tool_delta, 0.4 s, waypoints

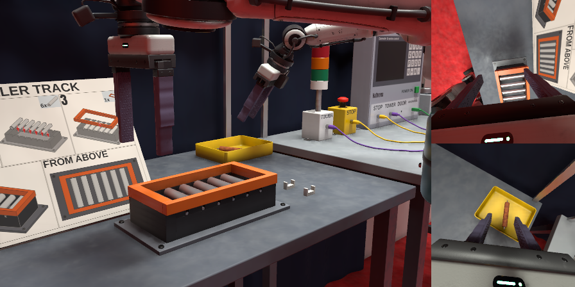R 92 198 1267, -47 85 25, 46 0 89, 60. L -118 148 689, 0 100 0, -64 0 77, 109. Base. Camera 331, 0 22 98, 100 1 0

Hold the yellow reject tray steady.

R492494475500499500500 L500500500500500500500 B500500500
